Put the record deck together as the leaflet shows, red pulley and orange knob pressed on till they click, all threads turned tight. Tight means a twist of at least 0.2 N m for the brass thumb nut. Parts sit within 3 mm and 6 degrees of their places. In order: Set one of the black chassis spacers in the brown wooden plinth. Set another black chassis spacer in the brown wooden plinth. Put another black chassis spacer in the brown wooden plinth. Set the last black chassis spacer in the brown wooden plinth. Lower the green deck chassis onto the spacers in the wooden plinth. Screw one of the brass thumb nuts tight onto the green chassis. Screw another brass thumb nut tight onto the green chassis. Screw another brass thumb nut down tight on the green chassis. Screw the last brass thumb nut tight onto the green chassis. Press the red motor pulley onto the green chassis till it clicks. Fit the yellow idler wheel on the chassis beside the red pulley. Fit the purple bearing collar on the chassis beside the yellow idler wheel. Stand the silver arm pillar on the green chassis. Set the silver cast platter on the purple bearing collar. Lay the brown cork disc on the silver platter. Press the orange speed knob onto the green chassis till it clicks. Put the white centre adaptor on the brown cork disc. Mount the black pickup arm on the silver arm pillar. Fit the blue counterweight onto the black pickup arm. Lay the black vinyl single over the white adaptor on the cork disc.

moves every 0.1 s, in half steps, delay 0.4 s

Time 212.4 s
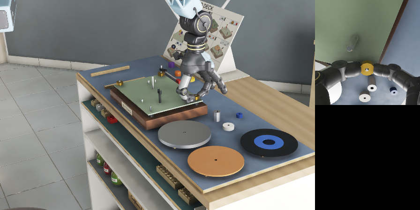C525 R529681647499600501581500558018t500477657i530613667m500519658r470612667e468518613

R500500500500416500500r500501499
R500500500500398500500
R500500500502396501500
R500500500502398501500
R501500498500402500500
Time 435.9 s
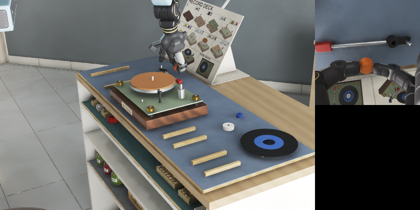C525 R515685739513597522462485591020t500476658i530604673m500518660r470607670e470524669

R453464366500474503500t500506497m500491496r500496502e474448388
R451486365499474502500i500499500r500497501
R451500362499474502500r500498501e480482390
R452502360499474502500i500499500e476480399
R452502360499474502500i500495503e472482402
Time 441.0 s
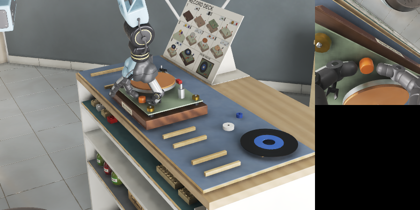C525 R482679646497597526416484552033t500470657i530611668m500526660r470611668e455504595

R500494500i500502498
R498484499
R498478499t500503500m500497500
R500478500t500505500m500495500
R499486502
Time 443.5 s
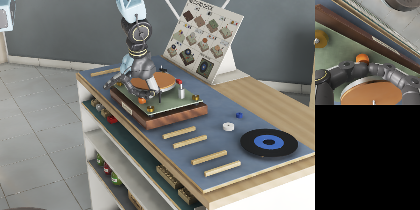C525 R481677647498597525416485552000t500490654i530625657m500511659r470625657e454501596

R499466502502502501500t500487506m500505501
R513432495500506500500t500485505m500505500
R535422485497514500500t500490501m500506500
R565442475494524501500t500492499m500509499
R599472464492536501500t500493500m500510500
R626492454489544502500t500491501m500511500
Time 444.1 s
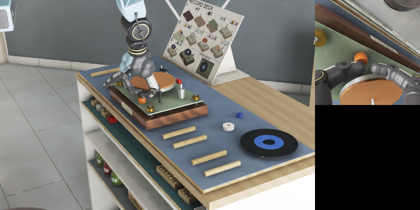C525 R481674647498597525417484553012t500481658i530625657m500517661r470625657e453499596

R637498448488550504500t500493499m500508500e534518549
R641498446487552505500t500495499
R643498447487552505500
R646500446487552505500
R639510449488550506500
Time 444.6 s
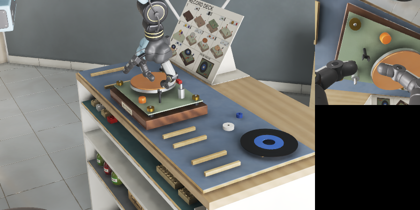C525 R500662640502598520433487573038t500468659i530625657m500529660r470625657e449492598

R627526452488546506500
R607548460491538506500
R580570471493528503500
R550588481494518501500
R523594492
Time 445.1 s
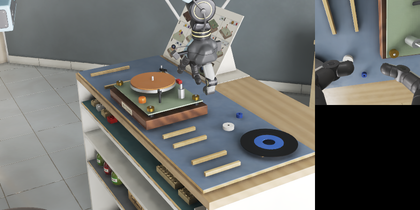C525 R537662626502600508474492596047t500464658i530625657m500534660r470625657e461504610

R507582497
R500558500500500497500
R497534500
hold
R499504502498500499500
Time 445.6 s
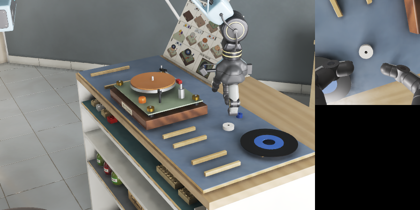C525 R555680619498600503496497600047t500464658i530625657m500534660r470625657e472530615

R500500500
hold
R498504499
R497508500
R496518499
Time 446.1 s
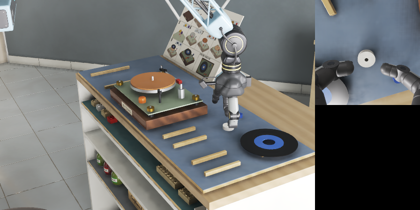C525 R555688619499600503497497600047t500464658i530625657m500534660r470625657e473536615

R496526499
R497530500
R500524500
R500516500t500502500m500497500
R500508500t500504500m500495500
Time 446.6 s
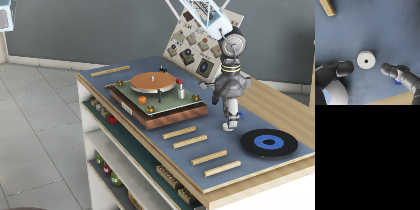C525 R554690619499600503497497600047t500464658i530625657m500534660r470625657e473537616

R500504500m500495500
Rm500495500
Rt500506500m500495500
Rm500495500
Rm500495500
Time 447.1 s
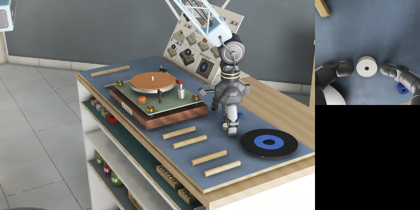C525 R554695619499600502497498600043t500465658i530625657m500531660r470625657e474541616

Rt500504500m500495500
Rt500501500i500500501m500498499
Rt500503498i500496504m500495497r500497502
Rt500505498i500493506m500492496r500493506
Rt500506498i500490508m500492496r500493506
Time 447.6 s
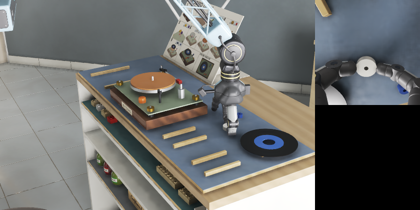C525 R554695618499600502497498600032t500469658i530625657m500524660r470625657e474541616

Rt500507498i500491507m500491496r500492506
R499496502i500493505m500491497r500492506
R498480499t500507498i500494504r500492506
R493454503i500495503r500492505
R482422514m500490496r500492505
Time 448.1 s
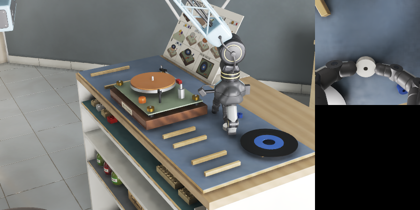C525 R554695619499600503497497600030t500469657i530616664m500522659r470618663e474541616

R464398533i500503498r500493504e475392504
R441392552r500492504e463384483
R423400568e456384486
R406418585r500494503e457386519
R392438597r500494502e461396548
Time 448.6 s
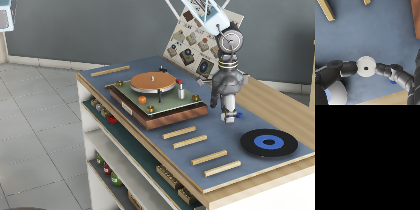C525 R552687620499600503497497600029t500470657i530603673m500523660r470607670e473532616

R384466604e469418561
R384488602e476438569
R385500600e481450575
R390502601e481458579
R393500596e479464581
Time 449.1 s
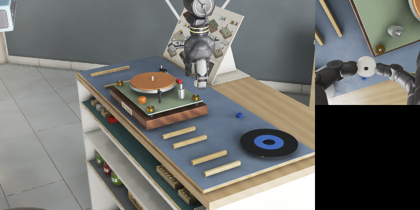C525 R532663639500600502497498600029t500470657i530605673m500523660r470597675e462502619

R404504584e482474578
R427516566e494490564
R452528544502500501500e505510548
R475534522e512520528
R490530507e514522512
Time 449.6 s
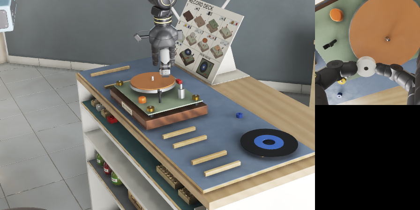C525 R500662667500600502497498600029t500470657i530605672m500523660r470594676e456488640

R499516502e509514501
Re504506498
hold
hold
hold
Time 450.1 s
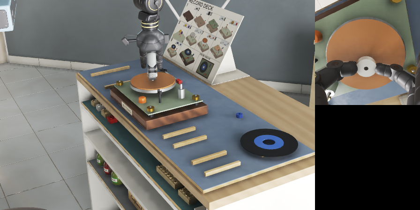C525 R491669675500600503497497600029t500470657i530605672m500523660r470594676e456489652

R500502500
R502506501499500502500
R503510500
R500512500
R500510500
R500510500
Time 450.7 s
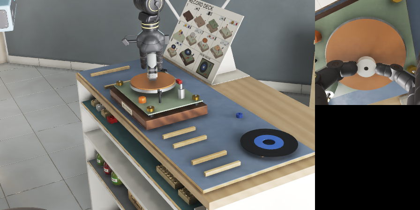C525 R491669675500600503497497600029t500470657i530605672m500523660r470594676e457490651

R501512498
R500512500
R500512500
R500500500
hold
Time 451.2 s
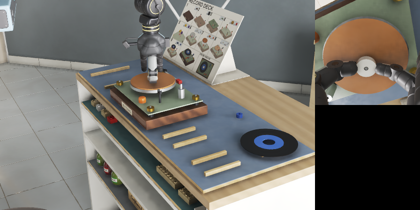C525 R491672675499600502497498600029t500470657i530605672m500523660r470594676e458493652

hold
hold
hold
hold
Rt500503499i500502499m500495498
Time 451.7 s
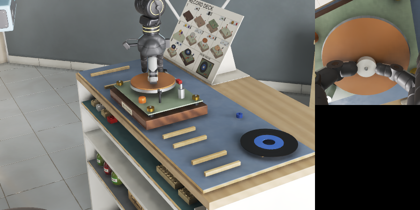C525 R491673675499600502497498600029t500470657i530605672m500523660r470594676e459493653

Rt500500499i500501500m500499500
R500500500t500499500m500501500
Rt500499500
Rt500499500m500501500
Rt500499500i500502499m500501500r500502499
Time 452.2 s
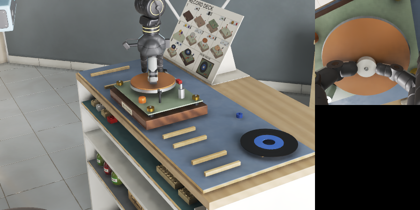C525 R491673675499600502497498600030t500470657i530605672m500523660r470594676e459493653

Rt500495500i500504497m500506500r500506498
Rt500492501i500512492m500510500r500517491
Rt500494501i500514490m500510500r500520489
Rt500496501i500511491m500508500r500519487
Rt500499501i500510491m500503500r500515488
Rt500501502i500507494m500496499r500509493
R498490499t500508500i500500501m500486496r500500501
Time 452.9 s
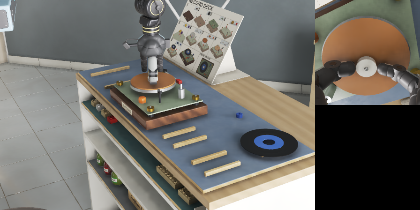C525 R491672675499600502497498600041t500465657i530609670m500529660r470602673e459493652

R498474499t500514497i500492506m500477491r500493506
R501462506501494498500t500515493i500493506m500478490
R504456518503484500500t500496500i500505496m500510504r500504496
R510466541503468502500t500498503i500510491m500509508
R517484566503446502500t500500503i500509492m500506507r500507494
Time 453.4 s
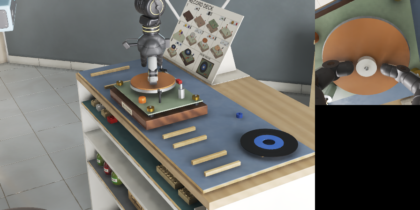C525 R491672675499600502497498600043t500465658i530624658m500531659r470624658e458492652

R524498588503428502500t500505501
R527502605505414503500t500508498i500503497m500491497r500498502
R528502613507406505500t500503500i500504496m500499500r500501500
R530500614508406506500t500504499i500503497m500494498r500498502
R530506614507406505500t500499501i500505496m500503502r500501499
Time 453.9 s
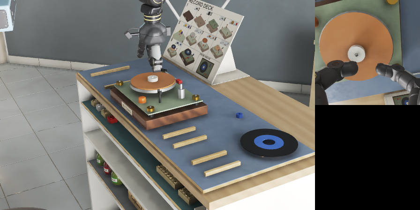C525 R493663683498600504474496596029t500472658i530620661m500524660r470624658e456488649

R528518616505406506500
R528538613503408507500
R527560605501416506500i500504496r500503497
R522578587502430504500i500503497
R514586566502448501500
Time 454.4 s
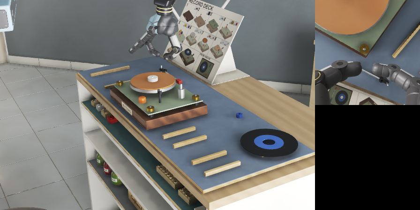C525 R500664711490599504412489546017t500478657i530620661m500518659r470623659e465504648

R508578540502468501500i500504496
R504556518501486498500
R502532504
R500512500501500498500
hold
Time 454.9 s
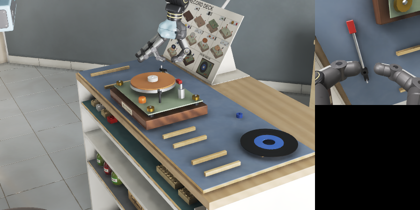C525 R506677734483599497403483482022t500476658i530622659m500521660r470622659e474534662

hold
hold
R498506499
R498512496
R498522496
